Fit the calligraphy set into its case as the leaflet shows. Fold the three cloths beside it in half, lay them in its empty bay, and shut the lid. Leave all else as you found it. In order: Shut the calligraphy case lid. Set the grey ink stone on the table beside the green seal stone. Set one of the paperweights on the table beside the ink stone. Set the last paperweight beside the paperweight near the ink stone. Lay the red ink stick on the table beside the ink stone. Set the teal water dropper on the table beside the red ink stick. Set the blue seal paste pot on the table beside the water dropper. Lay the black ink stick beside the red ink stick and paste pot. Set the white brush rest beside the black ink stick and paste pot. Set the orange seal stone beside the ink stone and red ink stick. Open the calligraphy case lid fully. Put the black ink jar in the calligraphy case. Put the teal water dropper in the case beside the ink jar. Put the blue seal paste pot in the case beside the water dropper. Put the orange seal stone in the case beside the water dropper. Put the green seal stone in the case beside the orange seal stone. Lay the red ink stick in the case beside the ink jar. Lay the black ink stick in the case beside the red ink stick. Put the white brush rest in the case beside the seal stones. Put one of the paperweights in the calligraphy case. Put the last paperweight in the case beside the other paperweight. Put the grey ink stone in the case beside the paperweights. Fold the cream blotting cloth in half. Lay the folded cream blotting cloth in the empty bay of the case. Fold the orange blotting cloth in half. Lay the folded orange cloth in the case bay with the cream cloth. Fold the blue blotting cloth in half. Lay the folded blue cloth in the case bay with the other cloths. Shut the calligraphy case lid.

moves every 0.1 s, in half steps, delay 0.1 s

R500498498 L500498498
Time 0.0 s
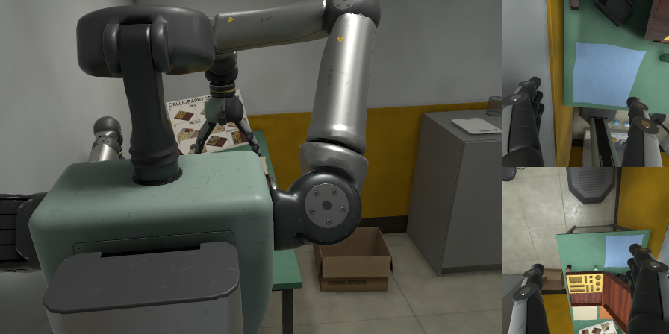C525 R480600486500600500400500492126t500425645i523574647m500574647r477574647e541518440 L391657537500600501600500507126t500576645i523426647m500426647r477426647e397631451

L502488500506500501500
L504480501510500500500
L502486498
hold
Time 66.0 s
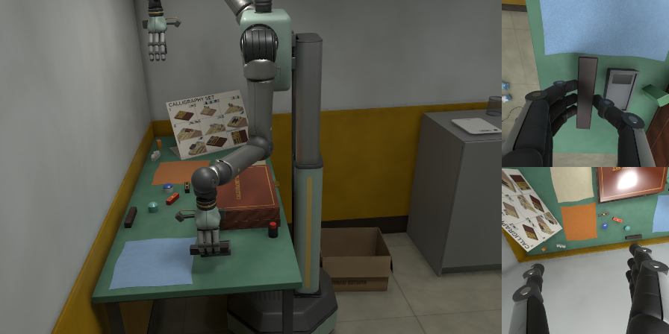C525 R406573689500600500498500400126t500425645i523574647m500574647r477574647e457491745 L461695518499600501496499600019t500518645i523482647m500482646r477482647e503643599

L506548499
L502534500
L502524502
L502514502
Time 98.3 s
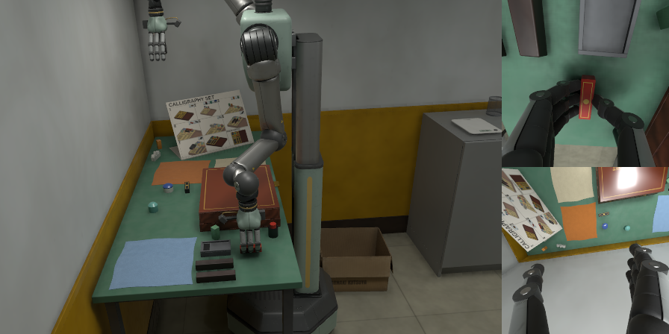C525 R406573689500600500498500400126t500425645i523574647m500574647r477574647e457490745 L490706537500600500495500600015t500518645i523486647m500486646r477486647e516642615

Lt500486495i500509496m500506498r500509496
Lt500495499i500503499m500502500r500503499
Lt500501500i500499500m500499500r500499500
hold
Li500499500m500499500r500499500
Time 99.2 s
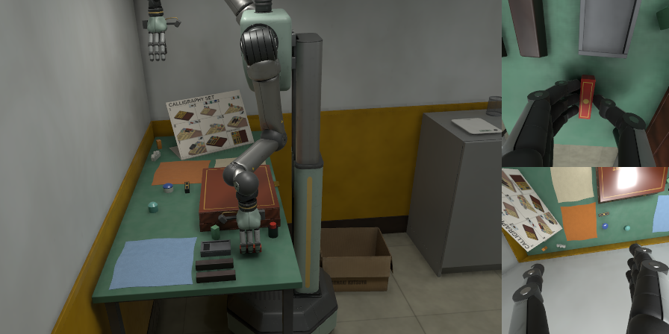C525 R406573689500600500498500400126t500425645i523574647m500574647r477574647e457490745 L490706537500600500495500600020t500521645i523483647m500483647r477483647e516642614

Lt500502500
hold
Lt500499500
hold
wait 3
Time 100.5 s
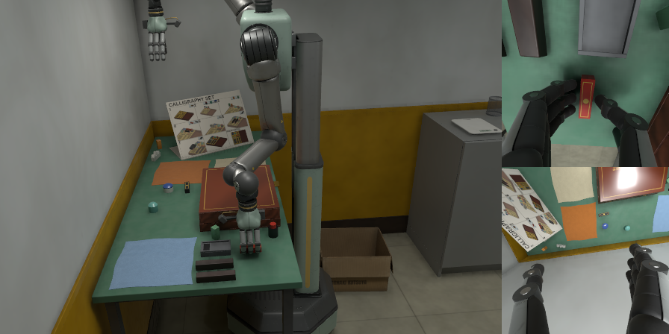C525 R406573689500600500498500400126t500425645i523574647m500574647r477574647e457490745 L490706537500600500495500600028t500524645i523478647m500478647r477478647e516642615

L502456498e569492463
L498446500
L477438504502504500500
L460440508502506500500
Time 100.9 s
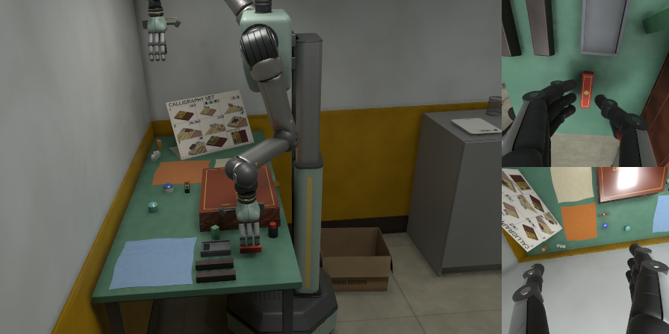C525 R406573689500600500498500400126t500425645i523574647m500574647r477574647e457491745 L489697537500600499495501600028t500524645i523478647m500478647r477478647e530640608

L470462507
hold
hold
hold
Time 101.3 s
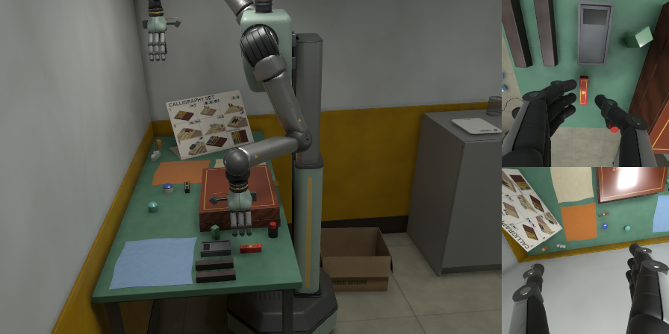C525 R406573689500600500498500400126t500425645i523574647m500574647r477574647e457491745 L484689538501600500498500600028t500524645i523478647m500478647r477478647e537638600

L461486506500508502500t500501500i500499500m500499500r500499500
L419472513500514502500t500504500i500495500m500495500r500496500
L402468515500514502500t500508500i500492500m500492500r500492500
L406470517500514500500t500510500i500490500m500490500r500490500e468500432
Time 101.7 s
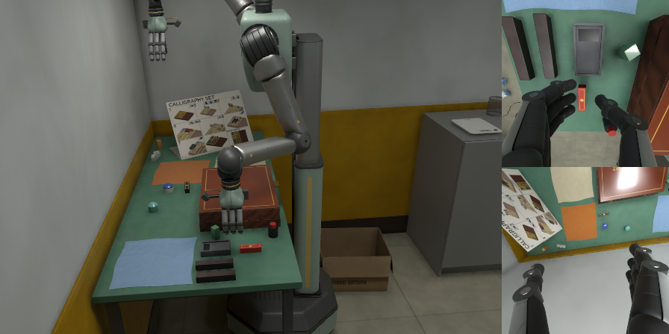C525 R406573689500600500498500400126t500425645i523574647m500574647r477574647e457491745 L474686539500600500503500600030t500525645i523477647m500477647r477477647e536638594

L406474529500518500500t500510500i500491500m500491500r500491500e461500439
L414480541502522502500e458504459
L424488559502526502500
L428494569500528502500
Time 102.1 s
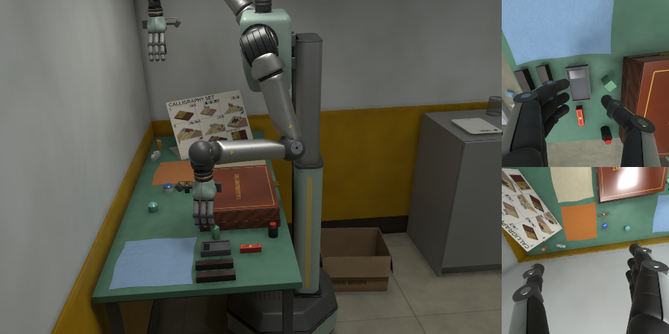C525 R406573688500600500498500400126t500425645i523574647m500574647r477574647e457491745 L454681545500600500517500599050t500535645i523467647m500467647r477467647e529638581

L429496576500530502500
L431498574502530502500
L429498574502532502500
L427498575500532500500
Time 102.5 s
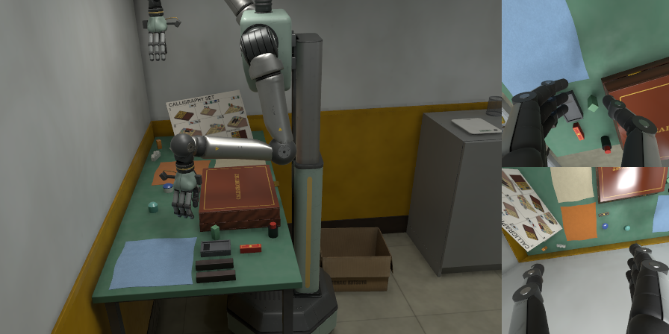C525 R406573689500600500498500400126t500425645i523574647m500574647r477574647e457491745 L438681560500600500538500592053t500536645i523466647m500466647r477466647e520639578

L429498574500530500500
L429498578502532502500
L429498576502530502500
L431500576502530500500
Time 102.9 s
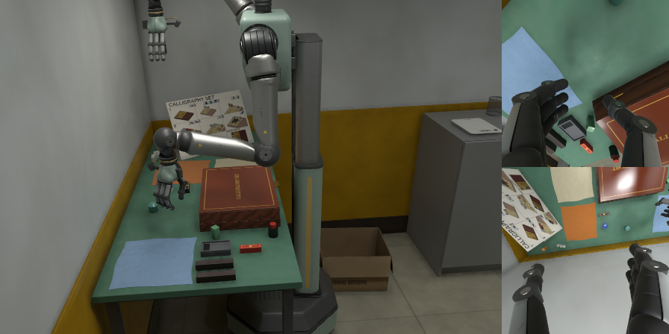C525 R406573689500600500498500400126t500425645i523574647m500574647r477574647e457491745 L421681577500600500559500580053t500536645i523465647m500466647r477466647e506641580

L435508577502530500500
L439518577500530502500
L442526580500530502500
L447530577502528502500
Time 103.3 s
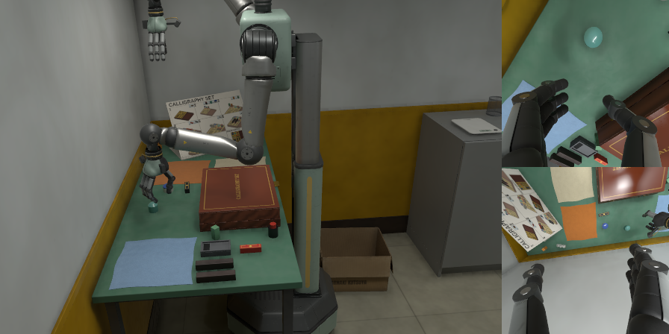C525 R406573689500600500498500400126t500425645i523574647m500574647r477574647e457491745 L404684595500600499578500563053t500537645i523465647m500466647r477466647e489641589

L459526564502522502500
L472520546500516502500
L481512529500510502500
L489506516502506500500
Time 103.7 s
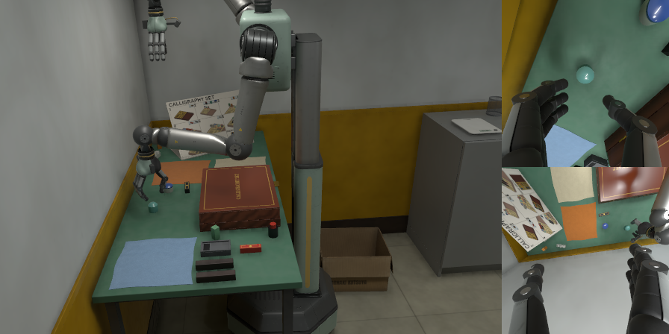C525 R406573689500600500498500400126t500425645i523574647m500574647r477574647e457491745 L396689608500600499587500550053t500537645i523465647m500466647r477466647e483641597

L494504511502504500500
L497502508
L499500504500502502500
hold
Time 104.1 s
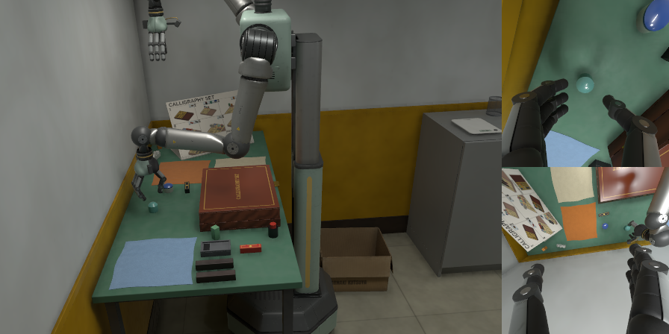C525 R406573689500600500498500400126t500425645i523574647m500574647r477574647e457491745 L394690610500600500588500548053t500537645i523465647m500466647r477466647e482640599

L502498498500500500500
hold
L502500500
L502508500
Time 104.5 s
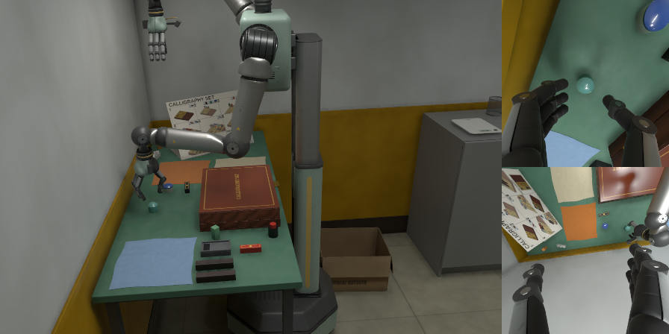C525 R406573689500600500498500400126t500425645i523574647m500574647r477574647e457491745 L394690610500600500588500547053t500537645i523465647m500466647r477466647e482640598

L502518500
L502530500
L504540501
L502542500
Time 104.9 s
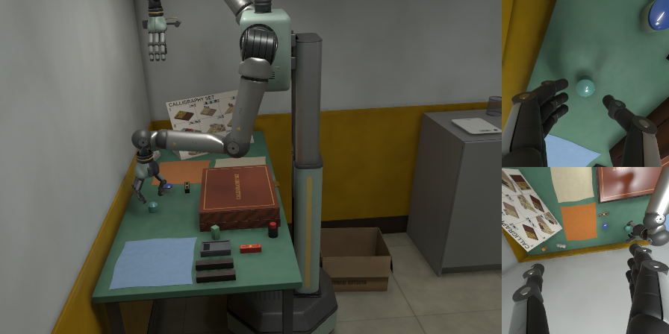C525 R406573689500600500498500400126t500425645i523574647m500574647r477574647e457491745 L394696610500600500588500547053t500537645i523465647m500466647r477466647e483641601

L502540500
L502530500
L502520500
L502512500
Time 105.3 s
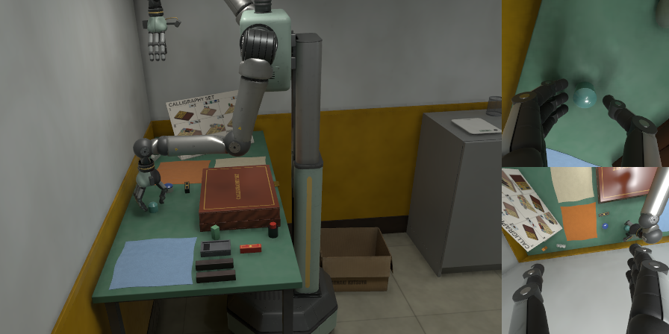C525 R406573689500600500498500400126t500425645i523574647m500574647r477574647e457491745 L394704610500600500588500547053t500537645i523465647m500466647r477466647e483641605

L502508500
hold
hold
hold
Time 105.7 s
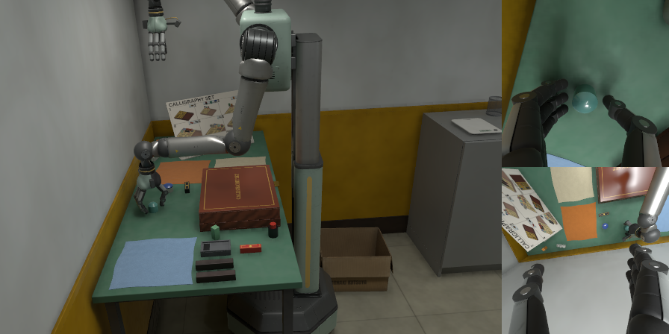C525 R406573689500600500498500400126t500425645i523574647m500574647r477574647e457491745 L394705610500600500588500547053t500537645i523465647m500466647r477466647e483641605

Lt500496500i500504500m500504500r500504500
Lt500495500i500506500m500505500r500506500
Lt500494500m500505500
Lt500494500i500506500m500506500r500506500
Lt500494500i500506500m500506500r500506500
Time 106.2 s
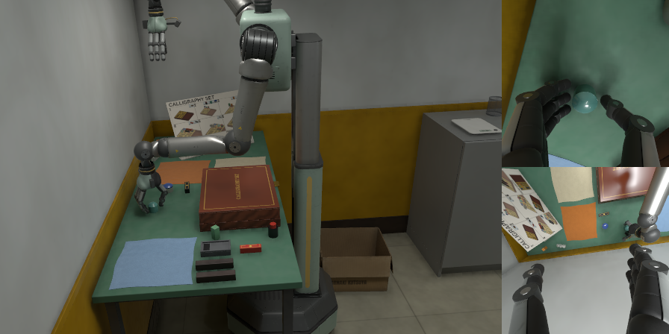C525 R406573689500600500498500400126t500425645i523574647m500574647r477574647e457491745 L394705610500600500588500547044t500532645i523471647m500470647r477471647e483641605

Lt500494500i500506500m500506500r500506500
Lt500494500i500506500m500506500r500506500
Lt500499500i500506500m500501500r500506500
Li500506499r500506499
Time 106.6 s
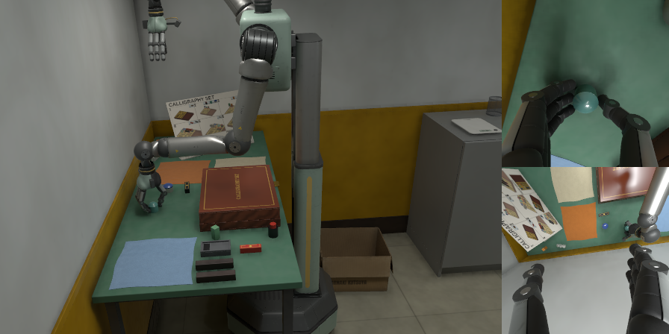C525 R406573689500600500498500400126t500425645i523574647m500574647r477574647e457491745 L394705610500600500588500547035t500527646i523478647m500475647r477478647e483641605

Li500506499r500506499
Lt500499499i500506500r500506500
hold
Li500505500r500505500
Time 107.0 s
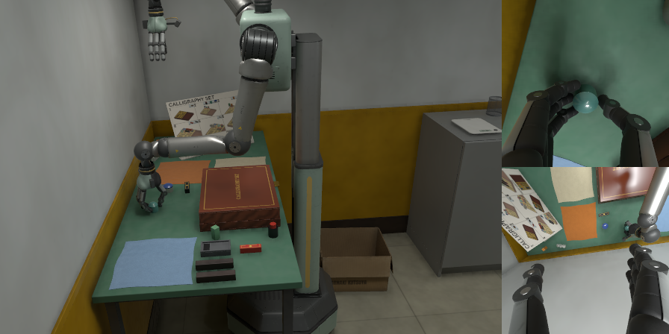C525 R406573689500600500498500400126t500425645i523574647m500574647r477574647e457491745 L394705610500600500588500547036t500528645i523484647m500474647r477484647e483641605

Li500506500r500505500
Lr500506500
Li500505500r500500499
Lt500499500i500506500
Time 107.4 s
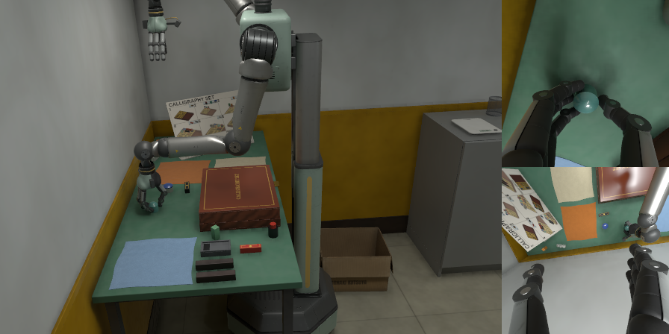C525 R406573689500600500498500400126t500425645i523574647m500574647r477574647e457491745 L394705610500600500588500547036t500528645i523490647m500475647r477488647e483641605

Li500503500r500502500
Lt500494499i500502499m500504499r500506499
Lt500489497i500503497m500507498r500508498
Lt500488496i500504497
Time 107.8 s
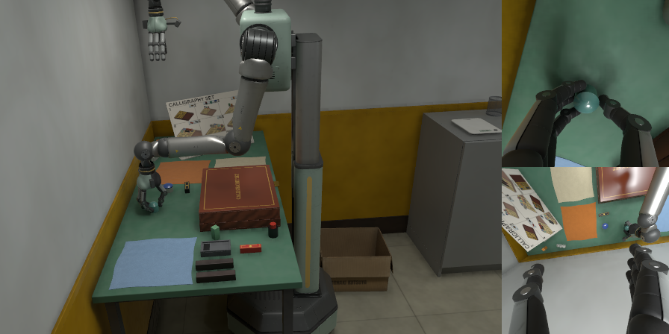C525 R406573689500600500498500400126t500425645i523574647m500574647r477574647e457491745 L394705610500600500588500547035t500528645i523492647m500476647r477489647e483641605

Lt500488497i500504498r500507498
Lt500488497m500507499
Lm500507498r500508497
Li500504499
L502494498m500508498
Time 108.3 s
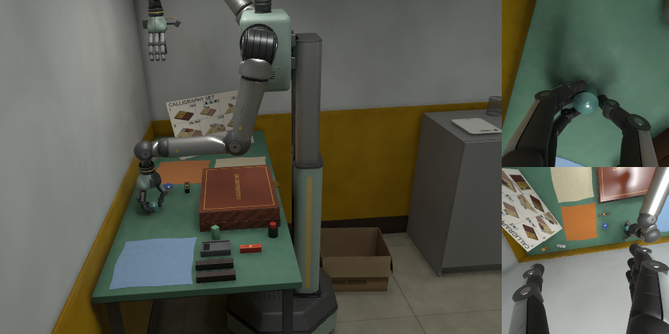C525 R406573689500600500498500400126t500425645i523574647m500574647r477574647e457491745 L394705610500600500588500547033t500526645i523493646m500476647r477489647e483641605

L502484500t500487496
L502474500r500508497
L500462500i500504498
L503450496r500509497
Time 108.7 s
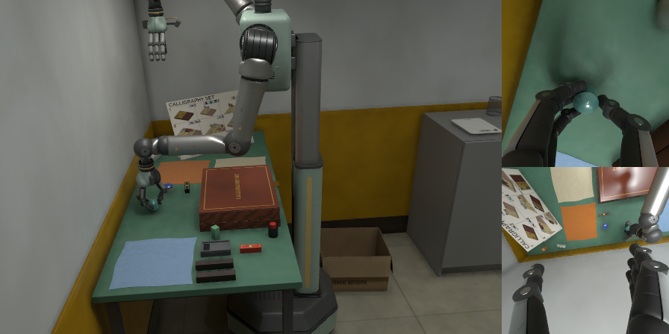C525 R406573689500600500498500400126t500425645i523574647m500574647r477574647e457491745 L394702610500600500588500547033t500526645i523493646m500476647r477489647e483641604

L503434494500498500500t500486496
L511434480500494498500t500485495i500505498m500509497r500509496
L525446456500486498500
L537462433500480500500r500509496
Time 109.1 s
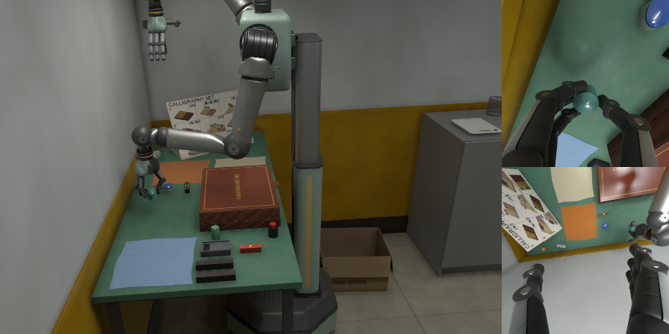C525 R406573689500600500498500400126t500425645i523574647m500574647r477574647e457491745 L396687605500600500585500552032t500526645i523493646m500476647r477490647e484641595

L546474418500476500500e532502453
L549480411500474500500
L549482409500472498500
L553484411498472498500
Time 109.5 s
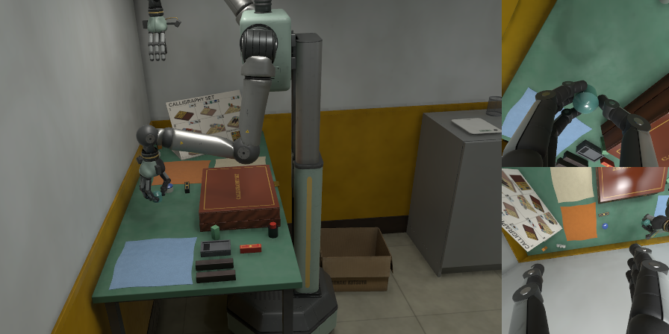C525 R406573689500600500498500400126t500425645i523574647m500574647r477574647e457491745 L405683589499600500576500565032t500526645i523493646m500476646r477490647e491641587

L558486418498474500500
L567490426498474500500
L578494432500474500500
L586498435500474500500
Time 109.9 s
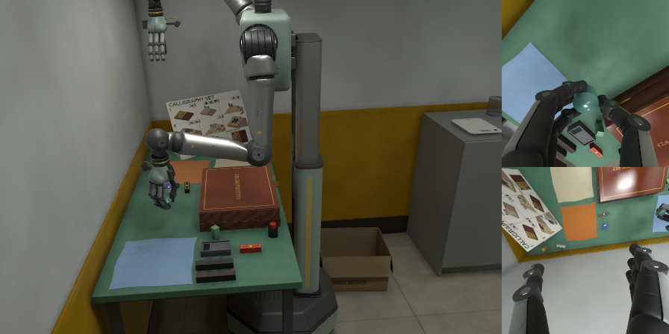C525 R406573689500600500498500400126t500425645i523574647m500574647r477574647e457491745 L419681571500600500561500580032t500526645i523493646m500476646r477490647e502641581

L585498439498474498500
L583498438498474498500
L581498438500474500500e557490497
L585498439500474500500
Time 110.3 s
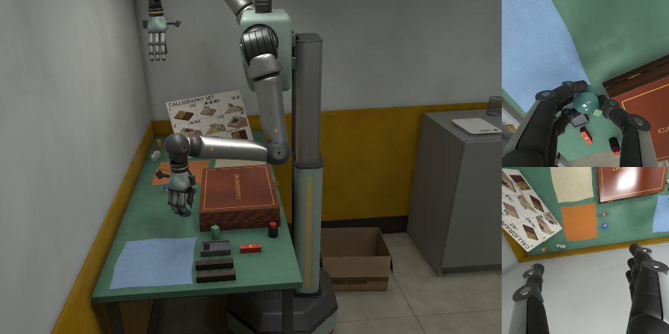C525 R406573689500600500498500400126t500425645i523574647m500574647r477574647e457491745 L437681558500600500544500590032t500526645i523493646m500476646r477490647e517640580

L585498439498474498500
L585498439498474498500
L585498439498474500500
L587502449498476500500
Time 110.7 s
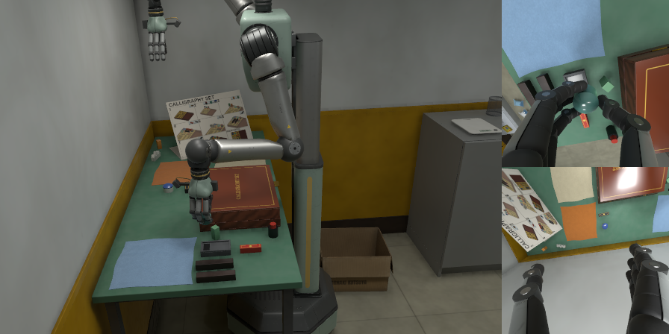C525 R406573689500600500498500400126t500425645i523574647m500574647r477574647e457490745 L456680544500600500525500597032t500526645i523493646m500476646r477490647e528638582

L591504462498480498500
L600508474500482498500
L600510486500484500500e537494549
L603512490498486500500t500485495i500504499e532492550
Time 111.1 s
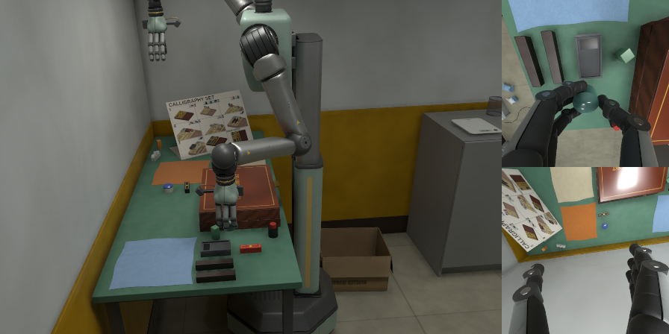C525 R406573689500600500498500400126t500425645i523574647m500574647r477574647e457490745 L476682536500600501509499600032t500526645i523493646m500476646r477490647e536637590

L603510490498488500500
L605512491500488498500
L601514492500486498500
L588526492498488500500
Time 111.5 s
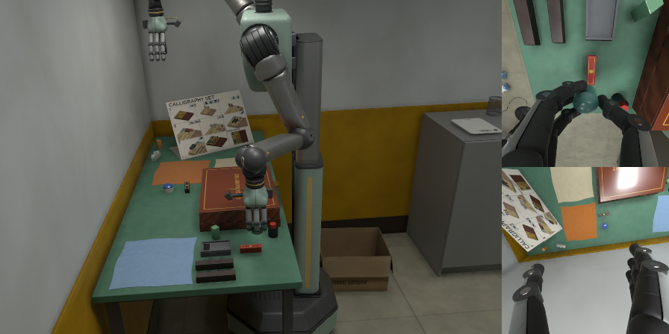C525 R406573689500600500498500400126t500425645i523574647m500574647r477574647e457490745 L499685534500600500500500600032t500526645i523493646m500476646r477490647e540636602

L566546494498492500500
L537560498500496498500
L514564498
L502556500
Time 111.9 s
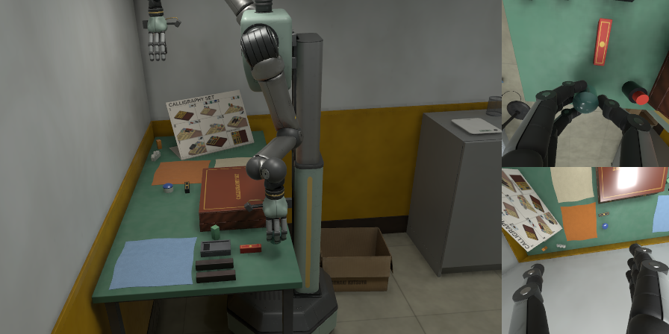C525 R406573689500600500498500400126t500425645i523574647m500574647r477574647e457491745 L511696533500600500494500600032t500526645i523493646m500476646r477490647e531639611

L498542500
L500528500
L502518502
L502508502
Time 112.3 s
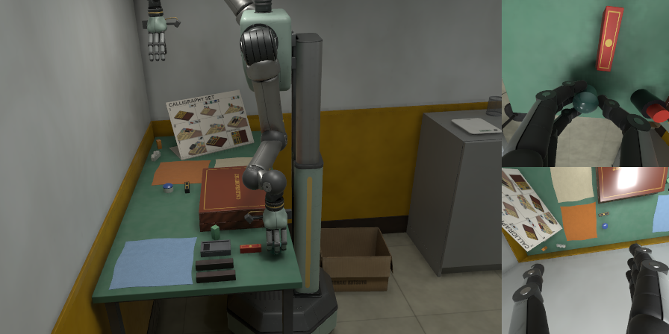C525 R406573689500600500498500400126t500425645i523574647m500574647r477574647e457491745 L511704533500600500494500600032t500526645i523493646m500476646r477490647e517642613

L502504500
hold
hold
hold
Lt500492498i500502499m500505499r500505498
